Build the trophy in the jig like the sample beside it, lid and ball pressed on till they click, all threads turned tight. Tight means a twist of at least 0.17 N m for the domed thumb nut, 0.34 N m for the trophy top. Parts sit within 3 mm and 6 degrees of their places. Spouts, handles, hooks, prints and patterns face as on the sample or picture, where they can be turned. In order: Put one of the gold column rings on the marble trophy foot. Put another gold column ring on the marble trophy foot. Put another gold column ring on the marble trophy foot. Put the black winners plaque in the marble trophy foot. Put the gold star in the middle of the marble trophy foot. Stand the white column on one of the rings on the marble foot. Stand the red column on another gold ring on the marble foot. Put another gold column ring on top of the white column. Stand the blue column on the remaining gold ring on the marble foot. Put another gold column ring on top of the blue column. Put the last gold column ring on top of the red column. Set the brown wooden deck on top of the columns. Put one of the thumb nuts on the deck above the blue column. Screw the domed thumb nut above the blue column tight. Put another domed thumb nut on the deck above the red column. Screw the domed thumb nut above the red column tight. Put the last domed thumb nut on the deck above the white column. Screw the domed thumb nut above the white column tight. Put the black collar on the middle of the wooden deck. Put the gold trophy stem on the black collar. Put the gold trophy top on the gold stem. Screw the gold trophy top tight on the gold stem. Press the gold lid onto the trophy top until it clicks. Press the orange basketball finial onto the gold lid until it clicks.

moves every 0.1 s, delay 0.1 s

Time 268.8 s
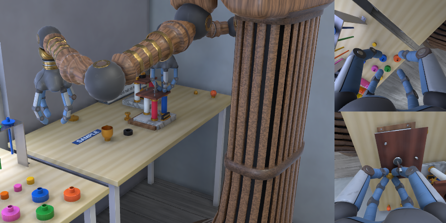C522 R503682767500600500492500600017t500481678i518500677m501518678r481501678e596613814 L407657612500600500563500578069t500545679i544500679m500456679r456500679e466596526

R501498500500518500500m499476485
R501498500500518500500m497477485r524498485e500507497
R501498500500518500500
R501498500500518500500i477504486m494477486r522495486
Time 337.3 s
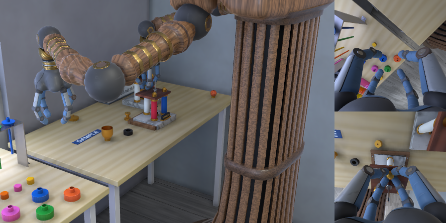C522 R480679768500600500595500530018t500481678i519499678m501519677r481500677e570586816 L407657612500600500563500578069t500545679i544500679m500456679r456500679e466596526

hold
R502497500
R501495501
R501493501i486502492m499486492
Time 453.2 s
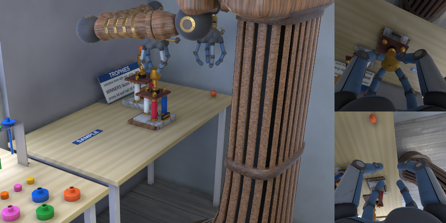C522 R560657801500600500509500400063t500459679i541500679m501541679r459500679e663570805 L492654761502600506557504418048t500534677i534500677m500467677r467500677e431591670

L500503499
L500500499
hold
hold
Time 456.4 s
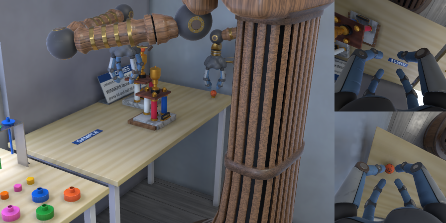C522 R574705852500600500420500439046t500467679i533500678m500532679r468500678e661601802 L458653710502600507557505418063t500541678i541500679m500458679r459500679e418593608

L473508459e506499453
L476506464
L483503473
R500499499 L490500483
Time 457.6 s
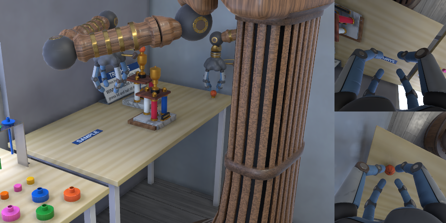C522 R574710853500600500420500439046t500467679i533500678m500532679r468500678e659604802 L447656693502600506557504418063t500541678i541500679m500458679r459500679e422593587

R500517500
R500511499
R500505499
hold
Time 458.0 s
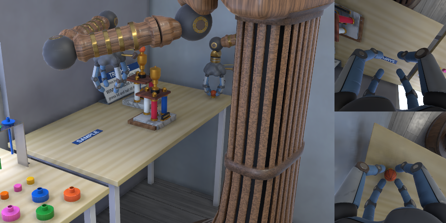C522 R574716853500600500420500439046t500467679i533500678m500533679r468500678e658608802 L447656693502600506557504418063t500541678i541500679m500458679r459500679e422593587

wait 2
Rt500505500i496500500m500496500r504500500
hold
Rt500505500i496500500m500495500
Rt500505500i496500500m500495500r504500500
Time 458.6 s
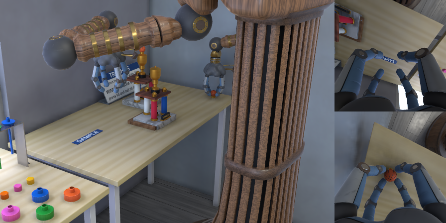C522 R574716853500600500420500439039t500471679i530500679m500530679r470500678e658608802 L447656693502600506557504418063t500541678i541500679m500458679r459500679e422593587

Ri496500500m500495500r504500500
Rt500500499i496500500m500499500r504500500
Rt500505497i493500497m500492496r505500497
Rt500511494i486500492m500485492r512500493
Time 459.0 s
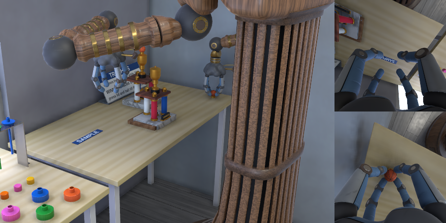C522 R574716853500600500420500439034t500473679i527500679m500527680r473500679e658608802 L447656693502600506557504418063t500541678i541500679m500458679r459500679e422593587

Rt500515493i481500489m500480489r517500490
Rr517500491
R500495498t500509496i488500494m501487493r511500495e497496503
R500489498e499492503
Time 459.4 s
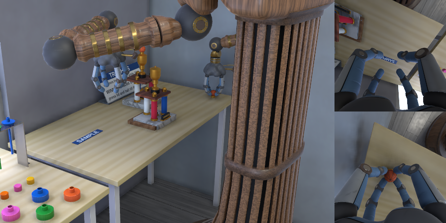C522 R574716853500600500420500439031t500475678i526500678m499526678r475500677e658607802 L447656693502600506557504418063t500541678i541500679m500458679r459500679e422593587

R498481496500501500500e501490503
R494475491500502500500
R486470484500504500500
R478469475500506500500t500510495i487500493m501485493r512500494
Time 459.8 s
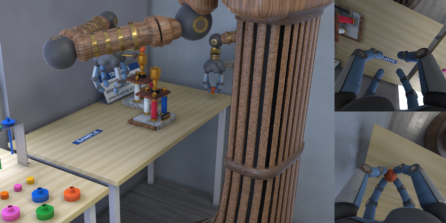C522 R572707851500600500419500441032t500475678i526500678m500526678r474500677e659602803 L447656693502600506557504418063t500541678i541500679m500458679r459500679e422593587

R473470469500507500500t500511494i485500492m501483492r514500493
R471471467500507500500t500513494i483500491m501482491r516500492e489491509
R470472466499508500500t500513493i482500490m501481490r517500491
R470472466499508500500
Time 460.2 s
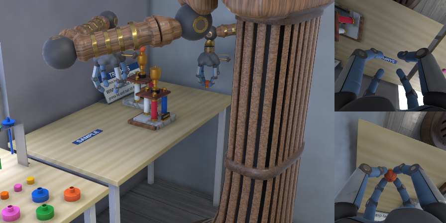C522 R560694838500600501413500450031t500475678i526500678m500526678r475500677e656599806 L447656693502600506557504418063t500541678i541500679m500458679r459500679e422593587

R470473465499508500500
R470473465499507500500e478495512
R470473466499507500500
R470473467500508500500
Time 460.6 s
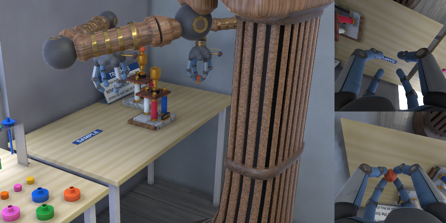C522 R547683823500600500408500461031t500475678i526500678m500526678r475501677e649597810 L447656693501600506557504418063t500541678i541500679m500458679r459500679e422593587

R470473466500508500500
R470472466499508500500e470496513
R470473466499507500500e466495513
R470473466500507500500e464493513
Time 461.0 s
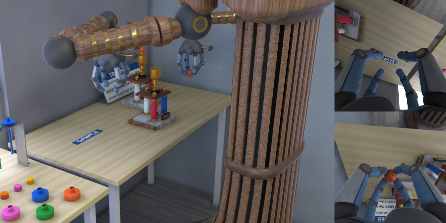C522 R534671808500600500404500473031t500475678i526500678m500526678r475501677e636595815 L447656693502600506557504418063t500541678i541500679m500458679r459500679e422593587

R470473466500508500500
R470473466499508500500
R471473466499507500500
R471473467500507500500e457491508
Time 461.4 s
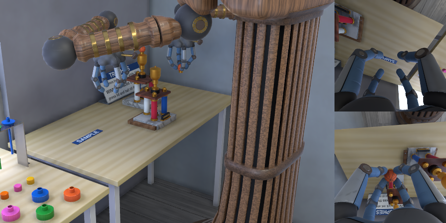C522 R521659793500600500401500484031t500475678i526500678m500526678r475501677e619592820 L447656693502600506557504418063t500541678i541500679m500458679r459500679e422593587

R471473466500508501500e456489506
R471473466499508501500e453489503
R470473466499508500500e452489502
R470473466500508500500e451488500
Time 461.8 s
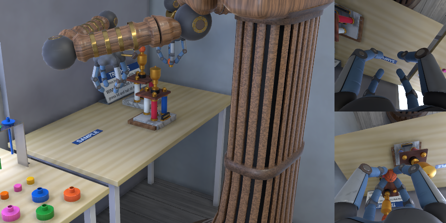C522 R508647779500600500400500496031t500475678i526500678m500526678r475501677e599587821 L447656693502600506557504418063t500541678i541500679m500458679r459500679e422593587

R471475467500507500500e453487498
R473478469500507500500e454488495
R478485474500506501500e463493494
R483495480499504501500e473499494
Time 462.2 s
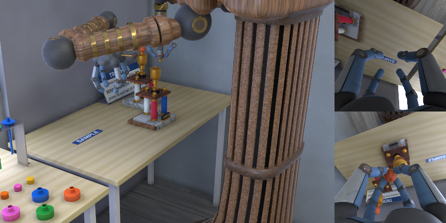C522 R495637765501600501400501508031t500475678i526500678m500526678r475501677e580581820 L446656693502600506557504418063t500541678i541500679m500458679r459500679e422593587

R491505488499503501500
R498511495t500511495i485499493m501483492r513499494
R501510499t500508496i488499494m501486493r510499495
hold
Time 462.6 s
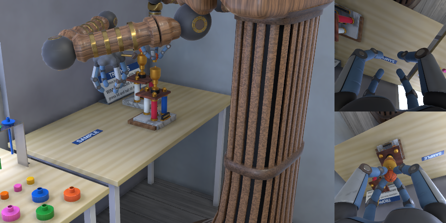C522 R491640760500600500401500512031t500475678i526500678m500526678r475500677e576583818 L446656693502600506557504418063t500541678i541500679m500458679r459500679e422593587

Rt500509496m501486494r510500495
Ri488500494
hold
hold
hold
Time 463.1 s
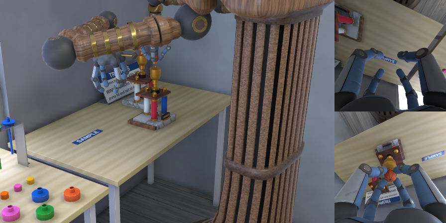C522 R491640760500600500401500511032t500475678i526500678m500526678r475500677e576584818 L446656693502600506557504418063t500541678i541500679m500458679r459500679e422593587

hold
hold
hold
R503500501
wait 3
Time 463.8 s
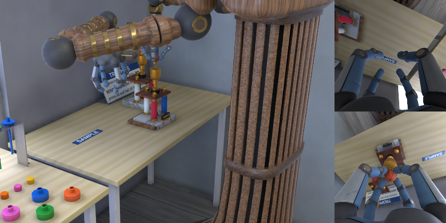C522 R491640761500600500401500511032t500475678i526500678m500526678r475500677e577584819 L446656693502600506557504418063t500541678i541500679m500458679r459500679e422593587

R501500499t500514493i481500491m501480490r516500492
R502503500t500515492i479500489m501478488r519500490
R503504500t500516492
R504505500500500499500
R503505499m501478488
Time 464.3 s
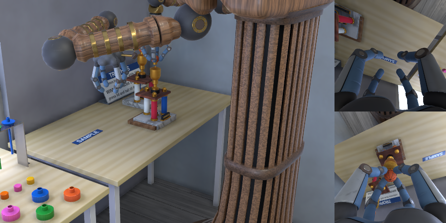C522 R492642761500600500401500511031t500475678i526500678m500526678r475500677e578584819 L446656693502600506557504418063t500541678i541500679m500458679r459500679e422593587

R502505499
R501505500
R501499500t500516491i478500487m501476487r520499489
Rt500519489i475500485m501473484r523499487
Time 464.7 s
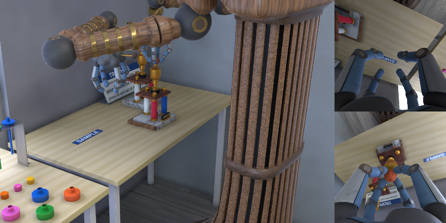C522 R492644761501600500401501511031t500475678i526500678m500526678r475500677e578586818 L447656693502600506557504418063t500541678i541500679m500458679r459500679e422593587

hold
Rm501474485r523500487
Ri475500486
hold
Rt500518490i476500486r522499488
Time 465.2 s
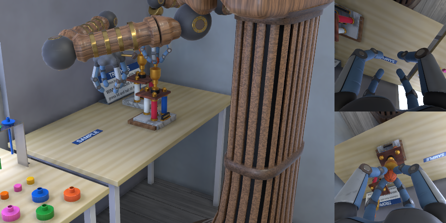C522 R492643761501600500401501511030t500475678i525500677m500526678r475500677e578586818 L446656693502600506557504418063t500541678i541500679m500458679r459500679e422593587

R501498500t500515492i480500489m501478488r518499490
R501496500501500501500
R501494500
R501493500
R501495500
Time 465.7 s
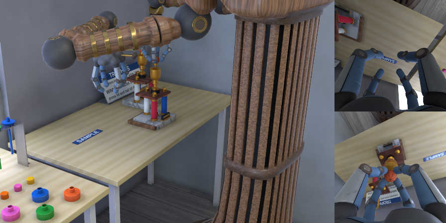C522 R492642761500600501401500511031t500475678i525500678m500526678r475500677e577584819 L446656693502600506557504418063t500541678i541500679m500458679r459500679e422593587

hold
hold
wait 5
R501502499
R501504498
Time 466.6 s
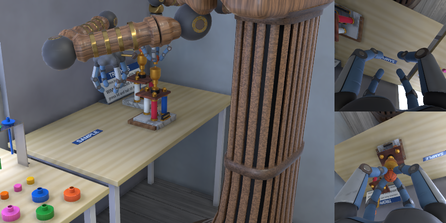C522 R492641761500600501401500511031t500475678i525500678m500526678r475500677e577584819 L446656693502600506557504418063t500541678i541500679m500458679r459500679e422593587

R501505498499500501500
R501505499
R501505499
R501505499
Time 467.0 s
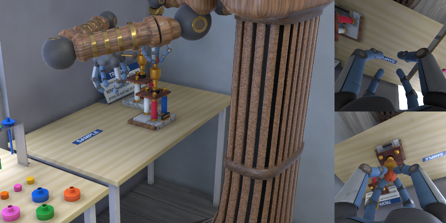C522 R492644761499600500401499511031t500475678i525500678m500526678r475500677e578587818 L446656693502600506557504418063t500541678i541500679m500458679r459500679e422593587

R501505500
R501503500
Rt500518490i477500487m502475486r521500489
Rt500520489i474500485m502472484r524500487
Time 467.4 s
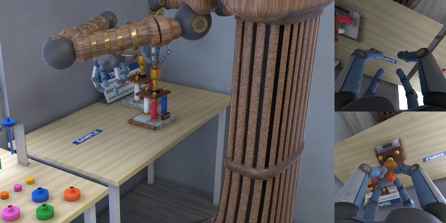C522 R492645760499600500401499511031t500475678i525500677m500526678r475500677e578587818 L447656693502600507557504418063t500541678i541500679m500458679r459500679e422593587

R501500500t500522487i471500482m502469481r527500484
hold
Rm501469481
hold
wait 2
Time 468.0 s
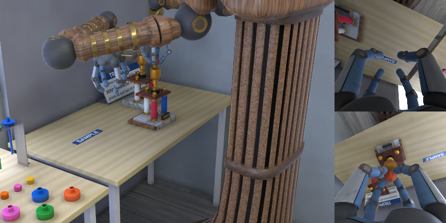C522 R492645761499600500401499511030t500476678i525500677m500526678r475501677e578587818 L446656693502600506557504418063t500541678i541500679m500458679r459500679e422593587

R501501499
R501503499
R501504499
R501505499
R501506500
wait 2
R501507499t500521488m500469481r528499483
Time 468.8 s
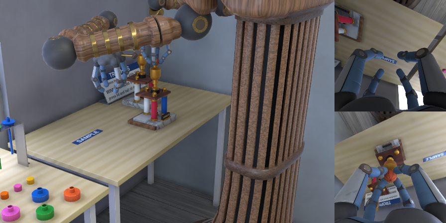C522 R492645761499600500401499511030t500476678i525500677m500525678r475501677e578588818 L447656693502600507557504418063t500541678i541500679m500458679r459500679e422593587

R501509499
R501511500
R501512500
R501512500
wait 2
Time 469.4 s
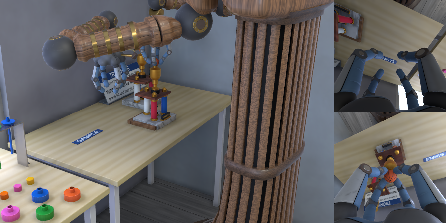C522 R492646761499600500401499511030t500476678i525500677m500525677r475500677e578588818 L447656692502600507557504418063t500541678i541500679m500458679r459500679e422593587

R501508499
R501505499
R501502499
R501499499
R501499499
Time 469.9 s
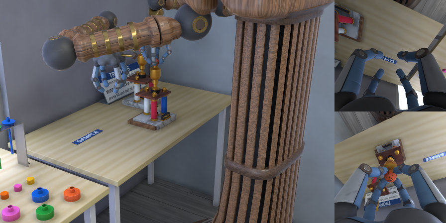C522 R492645761500600500401500511030t500476678i525500677m500525678r475500677e578588818 L446656693502600506557504418063t500541678i541500679m500458679r459500679e422593587

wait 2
Rt500519489i474500485m500473484r525500485
R501499499t500515493i480500490m500478489r519500490
Ri480500489
R501498499t500516491i478500488m501477487r521500488
Rt500515492i479500489m501478488r520500489
R501498499t500516491i478500488m500476487r521500488
Rt500518490i475500486m500473485r524500486
Rt500520488i472500483m500470482r527500483
Rt500521488i470500482m501469481r529500483
hold
Rt500516491i477500487m500476486r522500487
Rt500506497i492500496m500491496r508500496
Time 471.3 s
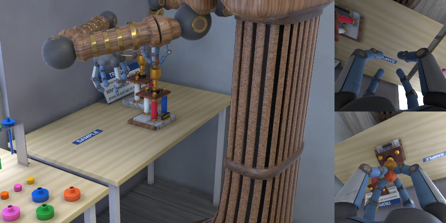C522 R492645761499600500401499511033t500474678i526500678m499527678r474500678e578588818 L446656693502600506557504418063t500541678i541500679m500458679r459500679e422593587

R501499499t500499500i501500500m500501500r499500500
Rt500499500i501500500m500501500r499500500
R501498500t500498500i502500500m500501500r499500500
R501498500m500502499r499500499
R501497500t500494500i506500500m500505500r495500500
R502493499t500488500i512500500m501511500r488500500
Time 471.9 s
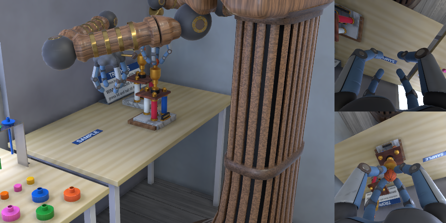C522 R492644761499600500401499511037t500472678i528500678m499529678r472500677e578588818 L446656693502600506557504418063t500541678i541500679m500458679r459500679e422593587

R502487499t500484500i517500501m501516501r483500501
R501479500t500482500i519500501m500518500r480500501e496480501
R502472500t500482500i519500501m500519500r480500501e499461503
R511474501t500485500i515500500m500516500r484500500e508466504
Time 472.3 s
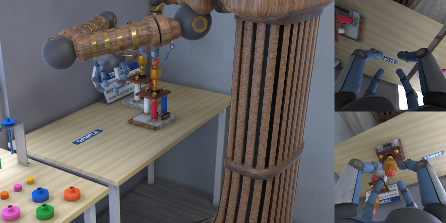C522 R492636760499600500401499511080t500449679i550500679m500549679r449500679e578578819 L446656693502600506557504418063t500541678i541500679m500458679r459500679e422592587

R523482502r491500500e518484504
R538491503e532499506
R548497505i502500500e543503506
R553501505e547507504
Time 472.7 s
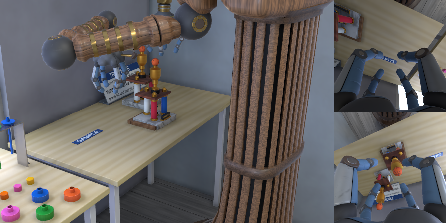C522 R504631761499600500401499511099t500440679i559500679m500559679r441500679e586573821 L446656693502600507557504418063t500541678i541500679m500458679r459500679e422592587

R553502505e551506502
R553505504e552507499
R551504504
R547507503
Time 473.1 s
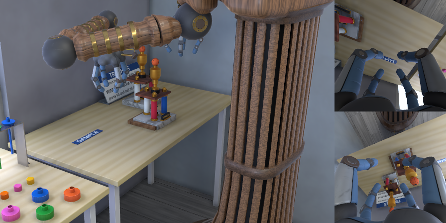C522 R529633764498600500401498511099t500440679i559500679m500559679r441500679e615577822 L447656693502600507557504418063t500541678i541500679m500458679r459500679e422593587

R540508503
R527510502
R515509501
R506505499
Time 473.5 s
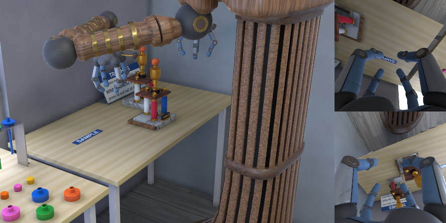C522 R541637766498600500401498511099t500440679i559500679m500559679r441500679e630581819 L447656693502600506557504418063t500541678i541500679m500458679r459500679e422593587

hold
R500500499
hold
hold
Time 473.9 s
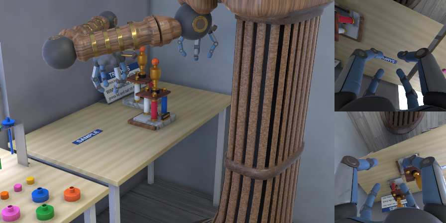C522 R542637766499600500401499511099t500440679i559500679m500559679r441500679e630581819 L446656693502600506557504418063t500541678i541500679m500458679r459500679e422593587

hold
hold
hold
hold
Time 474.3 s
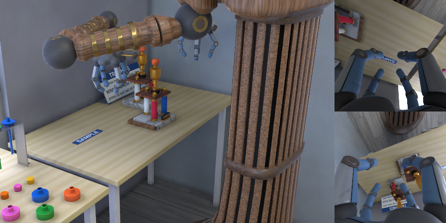C522 R542637766499600500401499511099t500440679i559500679m500559679r441500679e630581819 L447656693502600506557504418063t500541678i541500679m500458679r459500679e422593587

hold
hold
hold
hold
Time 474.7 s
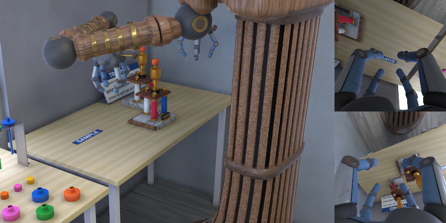C522 R542637766499600500401499511099t500440679i559500679m500559679r441500679e630581819 L447656693502600506557504418063t500541678i541500679m500458679r459500679e422593587

done
